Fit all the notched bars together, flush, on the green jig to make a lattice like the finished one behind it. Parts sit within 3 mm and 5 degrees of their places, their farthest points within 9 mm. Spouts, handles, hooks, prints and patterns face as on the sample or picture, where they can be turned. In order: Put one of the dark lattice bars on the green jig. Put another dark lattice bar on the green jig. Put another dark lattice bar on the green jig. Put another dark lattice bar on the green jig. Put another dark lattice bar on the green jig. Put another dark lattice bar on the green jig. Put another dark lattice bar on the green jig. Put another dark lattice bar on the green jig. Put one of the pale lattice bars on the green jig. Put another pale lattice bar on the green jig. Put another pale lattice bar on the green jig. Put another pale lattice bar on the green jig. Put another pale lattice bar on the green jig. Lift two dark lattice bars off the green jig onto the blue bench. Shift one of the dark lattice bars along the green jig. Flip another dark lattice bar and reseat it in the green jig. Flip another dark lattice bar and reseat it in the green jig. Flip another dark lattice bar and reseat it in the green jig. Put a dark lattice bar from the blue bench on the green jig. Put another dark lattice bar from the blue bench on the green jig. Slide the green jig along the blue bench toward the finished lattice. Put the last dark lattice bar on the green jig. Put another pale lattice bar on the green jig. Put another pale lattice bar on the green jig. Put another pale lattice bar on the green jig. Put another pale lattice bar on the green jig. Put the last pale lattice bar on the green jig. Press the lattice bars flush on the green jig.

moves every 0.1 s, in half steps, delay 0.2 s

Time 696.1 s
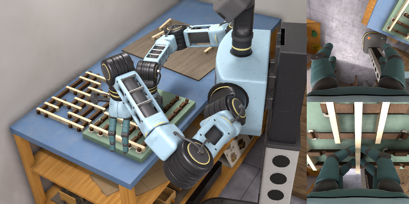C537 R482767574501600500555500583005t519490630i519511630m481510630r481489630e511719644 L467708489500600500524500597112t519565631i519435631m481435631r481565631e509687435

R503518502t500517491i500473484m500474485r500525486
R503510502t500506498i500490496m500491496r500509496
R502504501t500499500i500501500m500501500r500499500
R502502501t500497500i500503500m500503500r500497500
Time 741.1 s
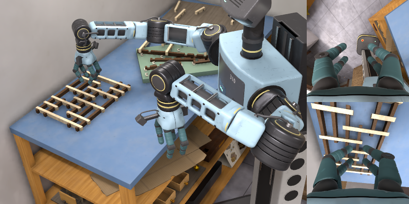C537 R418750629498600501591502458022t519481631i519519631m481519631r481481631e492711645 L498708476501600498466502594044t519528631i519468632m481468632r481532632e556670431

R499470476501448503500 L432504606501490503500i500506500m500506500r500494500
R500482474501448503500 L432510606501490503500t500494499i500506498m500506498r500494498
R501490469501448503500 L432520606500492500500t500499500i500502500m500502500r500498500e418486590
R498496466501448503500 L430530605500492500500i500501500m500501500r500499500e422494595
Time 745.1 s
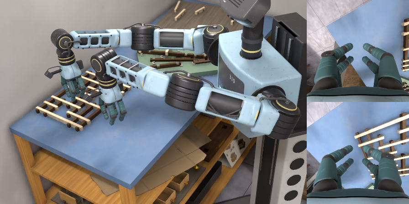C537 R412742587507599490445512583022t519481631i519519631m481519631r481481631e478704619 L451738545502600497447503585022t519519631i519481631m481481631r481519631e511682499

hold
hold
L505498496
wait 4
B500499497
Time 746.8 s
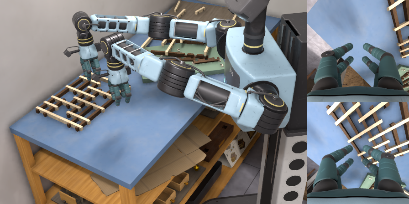C537 R427742624505599489463512592022t519481631i519519631m481519631r481481631e498704643 L457738576501600497465503594022t519519631i519481631m481481631r481519631e506682518

B486488422
B487489427
B488490433
B490492442
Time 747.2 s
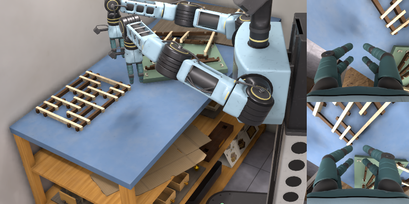C537 R452742663502599488485512598022t519481631i519519631m481519631r481481631e526704665 L470738608501600497487503599022t519519631i519481631m481481631r481519631e505682541

B492493452
B494494465
B496496478
hold
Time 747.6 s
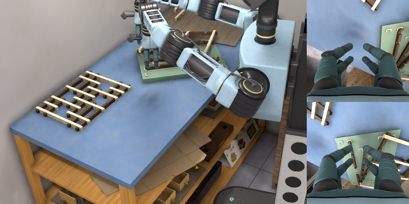C537 R477742687500599488502512599022t519481631i519519631m481519631r481481631e550704676 L485738630500600497504503600022t519519631i519481631m481481631r481519631e507682558

B500500498
B500499500
B501497498
B501496497
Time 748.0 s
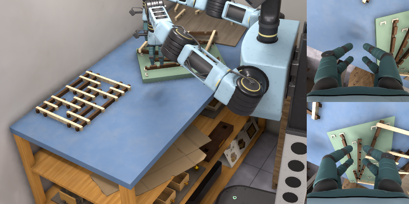C537 R483742692499599488506512599022t519481631i519519631m481519631r481481631e555704678 L489738635500600497508503600022t519519631i519481631m481481631r481519631e509682562

B502495496
B502495496
B502494495
B502493494
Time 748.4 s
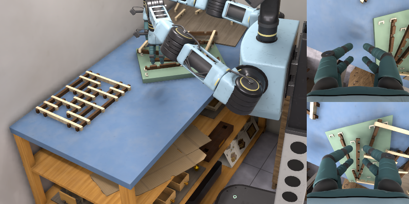C537 R484742695499599488507512599022t519481631i519519631m481519631r481481631e557704680 L490738638500600497509503600022t519519631i519481631m481481631r481519631e509682565

B502492494
B503491493
B503491493
B503490492
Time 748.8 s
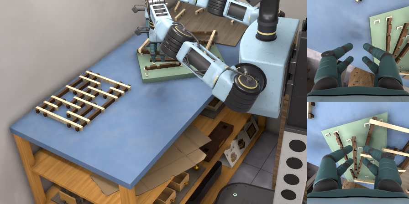C537 R486742699499599488509512599022t519481631i519519631m481519631r481481631e559704684 L491738642500600497511503599022t519519631i519481631m481481631r481519631e509682569

B503490492
B503490492
L502498497 B503490492
B503489492
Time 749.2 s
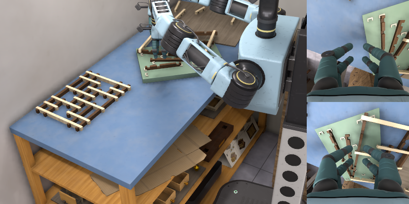C537 R490742706499599488511512599022t519481631i519519631m481519631r481481631e562704689 L493738648500600497513503599022t519519631i519481631m481481631r481519631e510682575

B504489491
B504489491
B503490492
B503490492
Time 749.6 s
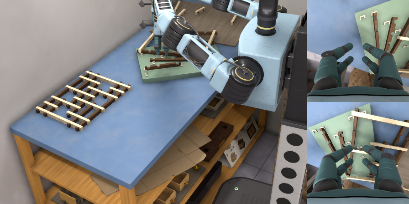C537 R494742713498599488513512598022t519481631i519519631m481519631r481481631e565704694 L496738655500600497515503599022t519519631i519481631m481481631r481519631e510682581

B503490492
B503490493
B503491494
B503492494
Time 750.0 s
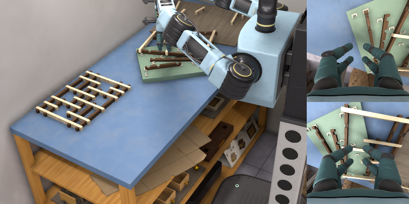C537 R497742719498599488515512598022t519481631i519519631m481519631r481481631e568704699 L498738662500600497517503598022t519519631i519481631m481481631r481519631e511682588

B502493494
B502494494
B502494495
B502495496
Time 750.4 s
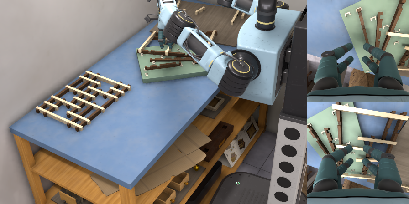C537 R500742725498599488517512598022t519481631i519519631m481519631r481481631e571704703 L500738668500600497519503598022t519519631i519481631m481481631r481519631e512682593

B501496497
B501497498
hold
hold
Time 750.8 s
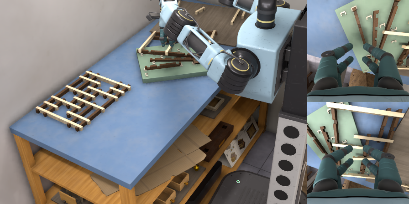C537 R503742728498599488518512598022t519481631i519519631m481519631r481481631e573704706 L502738671500600497520503598022t519519631i519481631m481481631r481519631e512682596

hold
hold
hold
hold
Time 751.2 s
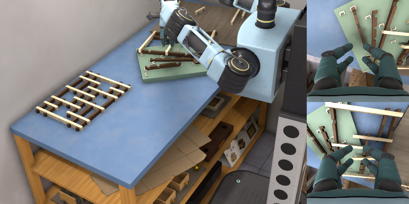C537 R503742729498599488519512598022t519481631i519519631m481519631r481481631e573704706 L502738671500600497521503598022t519519631i519481631m481481631r481519631e512682597

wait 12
B500500499
B501500496
B501499494
hold
hold
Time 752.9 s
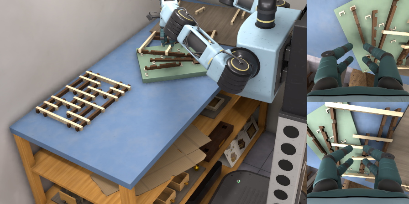C537 R503742729498599488519512597022t519481631i519519631m481519631r481481631e574704706 L502738672500600497521503598022t519519631i519481631m481481631r481519631e512682597

hold
hold
hold
hold
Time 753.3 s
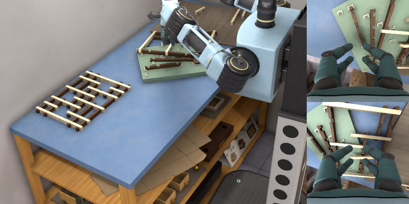C537 R504742730498599488520512597022t519481631i519519631m481519631r481481631e574704707 L503738673500600497522503598022t519519631i519481631m481481631r481519631e512682598

hold
hold
hold
hold
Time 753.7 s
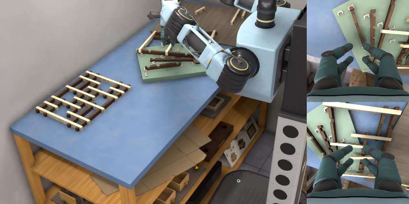C537 R504742730498599488520512597022t519481631i519519631m481519631r481481631e574704707 L503738673500600497522503598022t519519631i519481631m481481631r481519631e512682598

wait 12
B500500498
B501500494
B501500491
B501500492
hold
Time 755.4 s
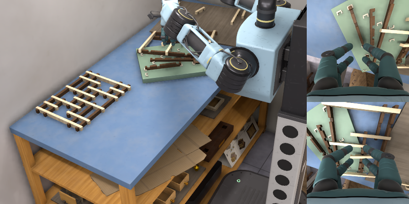C537 R506742731498599488521512597022t519481631i519519631m481519631r481481631e575704707 L503738674500600497523503597022t519519631i519481631m481481631r481519631e512682598

hold
hold
hold
hold
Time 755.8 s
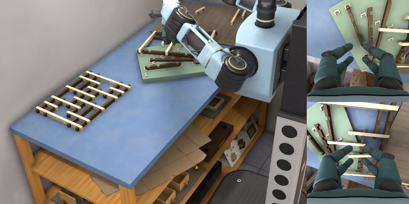C537 R507742732497599488522512597022t519481631i519519631m481519631r481481631e577704707 L504738675500600497524503597022t519519631i519481631m481481631r481519631e512682600

hold
hold
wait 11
B499497496
B498487485
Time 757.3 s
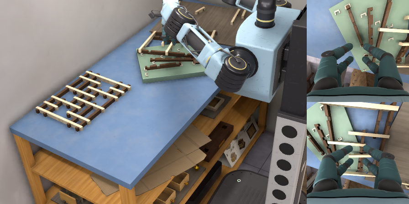C537 R507742732497599488522512597022t519481631i519519631m481519631r481481631e577704707 L504738675500600497524503597022t519519631i519481631m481481631r481519631e512682600

B496475471
B494469464
B495474469
B498486484
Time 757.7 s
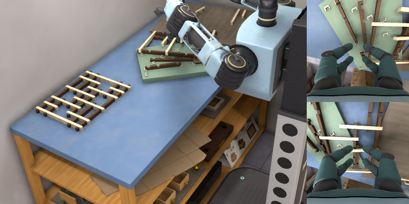C537 R518742741497599489527511596022t519481631i519519631m481519631r481481631e585704712 L512738684500600497529503596022t519519631i519481631m481481631r481519631e516682607

hold
hold
hold
hold
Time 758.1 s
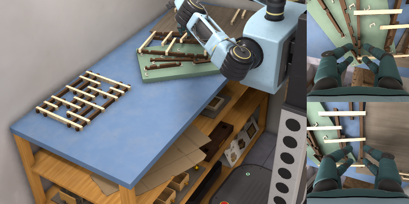C537 R529742749496599488531512594022t519481631i519519631m481519631r481481631e596704718 L521738692499600497533503594022t519519631i519481631m481481631r481519631e521682617

hold
hold
hold
hold
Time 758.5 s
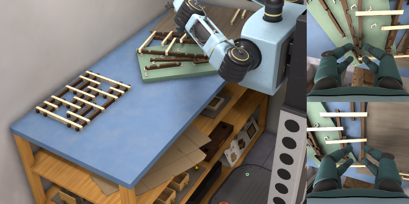C537 R530742749496599488531512594022t519481631i519519631m481519631r481481631e596704717 L521738692499600497533503594022t519519631i519481631m481481631r481519631e522682617

hold
hold
hold
R502502497 L499502497
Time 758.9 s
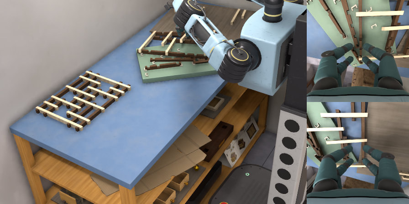C537 R529742749496599489531512594022t519481631i519519631m481519631r481481631e596704717 L521738692499600497533503594022t519519631i519481631m481481631r481519631e522682616

R499506497 L495508497502500501500
R498518499 L488520500503498502500
R499530502500498500500 L483532504505498503500
R500544504500496500500 L479548508505498503500
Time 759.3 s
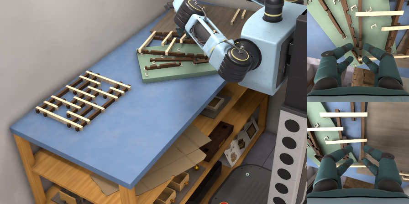C537 R529743749496599488531512594022t519481631i519519631m481519631r481481631e596704717 L520739692499600497533503594022t519519631i519481631m481481631r481519631e522682617

R500556504 L474560512505498503500
R500564504500496500500 L472570511505496503500
R500566504 L472570511507496504500
R500560504502496501500 L473564509507496504500
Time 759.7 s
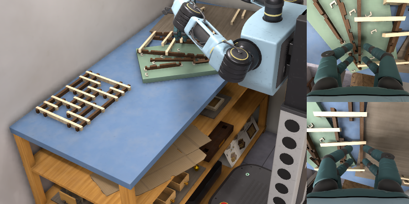C537 R529750750497599488529512595022t519481631i519519631m481519631r481481631e595706717 L517746694498600499532501595022t519519631i519481631m481481631r481519631e521685617

R500552504 L479556508507498504500
R501538503 L483542504
R502528501 L489530502
R501516498 L494518498
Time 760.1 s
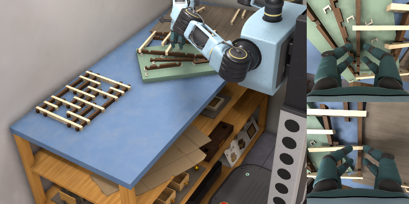C537 R528759751497599488527512595022t519481631i519519631m481519631r481481631e595710716 L513756696496600502530499595022t519519631i519481631m481481631r481519631e520691618

L497508498502500501500
hold
hold
L500500496
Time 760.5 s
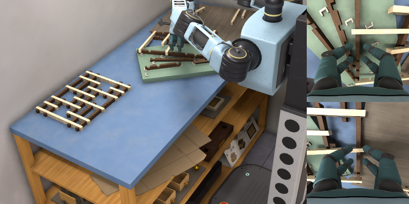C537 R528762752497599489527512595022t519481631i519519631m481519631r481481631e595711716 L511760697495600503530499595022t519519631i519481631m481481631r481519631e521694619

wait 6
R503508495 L500508496502498501500
R503520495498498499500 L499518497
R503530495 L499526497
R502532494 L499528497
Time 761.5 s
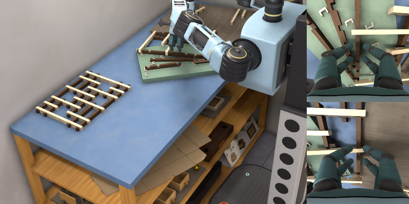C537 R528763751497599489527512595022t519481631i519519631m481519631r481481631e595711716 L511760697495600504529498596022t519519631i519481631m481481631r481519631e520694619

R500528493500500500500 L499528497
R500524493 L499526497
R500520493 L500522496
R502516494 L500516496
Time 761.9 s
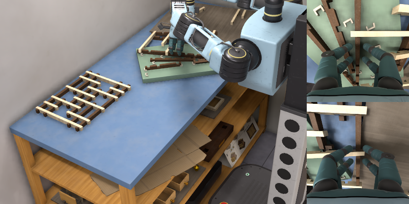C537 R528768751497599488527513596022t519481631i519519631m481519631r481481631e594713715 L511765697495600504529498596022t519519631i519481631m481481631r481519631e521696619

hold
hold
hold
Rt500504500i500494500m500495500r500505500 Lt500495500i500506500m500506500r500494500
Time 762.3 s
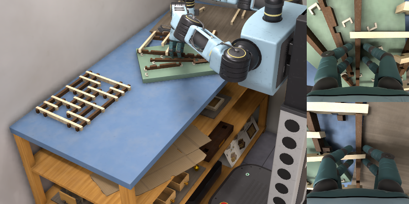C537 R528771751497599488527513596022t519481631i519519631m481519631r481481631e594715715 L511768697495600504529498596022t519519631i519481631m481481631r481519631e521698619

hold
Rt500504500r500505500 Lt500495500i500506500
Rt500504500i500494500m500495500r500505500 Lt500495500i500506500m500506500r500494500
Rt500504500i500497500m500495500r500505500 Lt500495500i500506500m500506500r500494500
Rt500504500i500499499m500495500r500505500 Lt500495500i500501500m500501500r500499500
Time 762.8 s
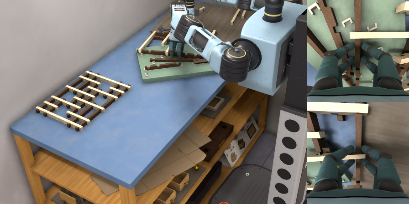C537 R528771751497599488527513596014t519485631i519514631m481515631r481485631e594715715 L511768697494600504529498596012t519515631i519486631m481486631r481514631e521698619

Rt500505500i500500499m500499500r500500499 Lt500496499i500508497m500508497r500492497
Rt500504498i500491496m500493497r500507497 Lt500489494i500520490m500520490r500481490
Rt500510495i500478491m500481491r500519491 Lt500482490i500531482m500530482r500471483
Rt500517491i500468483m500470483r500529484 Lt500481489i500532480m500531480r500469481
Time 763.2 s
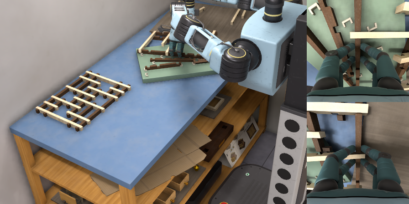C537 R528771751497599488527513596010t519488631i519514632m481513632r481487632e594715715 L511768697494600504529498596008t519512632i519487632m481487632r481512632e521698619

Rt500519490i500468481m500470481r500531482
Rm500471482 Lm500530481
hold
hold
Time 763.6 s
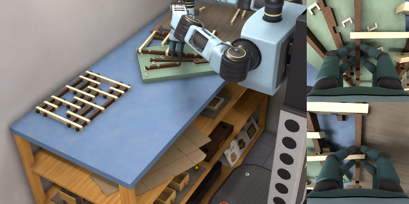C537 R528771751497599488527513596005t519489630i519511631m481510631r481489631e594715715 L511768697495600504529498596005t519511630i519489631m481489631r481511631e521698619

R500494496502500501500 L502496497
R500492496503500502500 L502494497
R502488494 L502492497
R502486494505500503500 L502488497502500501500
R502482494505500503500 L500486496
R502480494507500504500 L502484494504500500500
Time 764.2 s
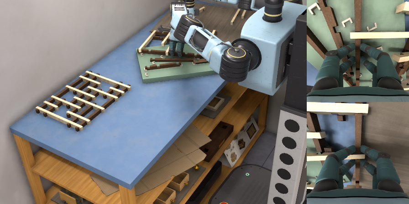C537 R528770751497599489527512596005t519490630i519511631m481510631r481489631e595715716 L511767697495600504529498596005t519511630i519489631m481489631r481511631e521698619

R502478494507500504500 L503484495
R502478494507500504500 L503484495
R502476494508500503500 L503484495502500501500
R502476494509500504500 L502482497502500501500
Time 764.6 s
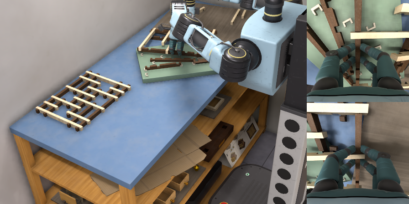C537 R528768750495600492527509596005t519490630i519511631m481510631r481489631e598714717 L511765697494600505529497596005t519511630i519489631m481489631r481511631e519696618

R500476496509500504500 L502482497503500502500
R500478496508500505500 L502482497
R499478494507500504500 L503484495
R500480496507500504500 L503486495503498499500
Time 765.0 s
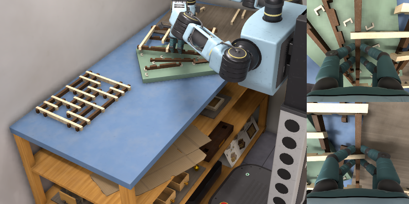C537 R528764750493600497527505596005t519490630i519511631m481510631r481489631e601714718 L511763697494600506529496596005t519511630i519489631m481489631r481511631e519694618

R500482496 L503486495
R500486496505500503500 L500488496
R500490496 L500490496
hold
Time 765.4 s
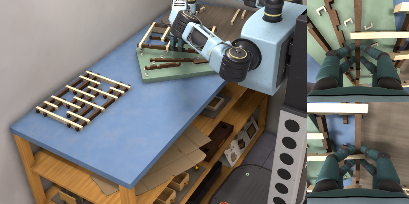C537 R528761750491600501527502596005t519489630i519511631m481510631r481489631e603713719 L512761697493599508528495596005t519510630i519489631m481489631r481511631e518692617

hold
R502496497
hold
hold
R502496494 L502498494
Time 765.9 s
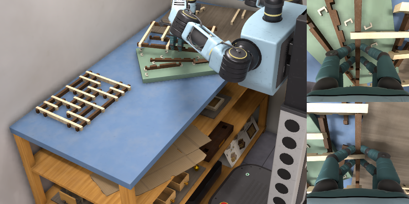C537 R528761750490600502527501596005t519489630i519511631m481510631r481489631e604713719 L512760697493599508528494596005t519511630i519489631m481489631r481511631e518692617

R501494491 L501496491500502500500
R500492488 L500494488
R501490484502502501500 L499492483
R502488478 L500490478500502500500
R503488473500502500500 L498488473t500483491
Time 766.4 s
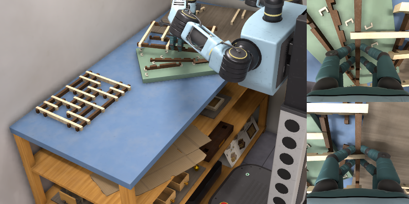C537 R528760749490600502527501596005t519489630i519511631m481510631r481489631e604713719 L512760696493599508529494596005t519510630i519489631m481489631r481511631e517691616

R502488468500502500500i500470482 L496488469500504500500
R502488463500504500500 L494488465500504500500
R503488459500504500500 L494488461500506500500
R503488454500504500500 L495488456
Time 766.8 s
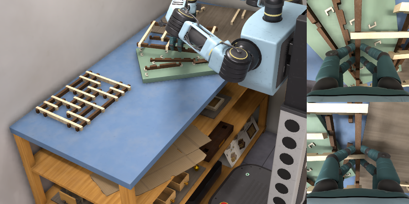C537 R528759745490600503528500596005t519490630i519511631m481510631r481489631e605713720 L511758693493599508530494595005t519511630i519489631m481489631r481511631e514689613

R504490450500504500500 L495490452498506499500
R504492446500506500500 L492492450498506499500
R503494443499506502500 L492496445498506499500e473476461
R503496440499506502500 L491498444500506500500
